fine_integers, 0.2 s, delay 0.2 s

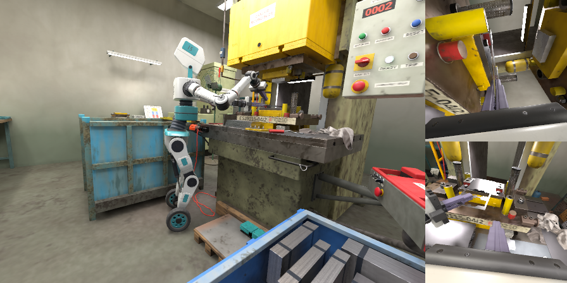R 635 -326 1025, 76 36 -54, 44 -90 2, 0. L 725 -130 988, 99 -16 -1, 1 -1 100, 2. Base. Camera -150 -1609 890, 27 95 -16, 96 -26 4
63471,-32597,102522,-25263,-5956,-13809,0,72517,-12998,98831,12977,10907,10899,197,0,0,0

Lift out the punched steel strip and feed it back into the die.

63387,-32598,102589,-25253,-5960,-13823,0,73803,-13028,97145,12848,10832,11124,11,3,2,0
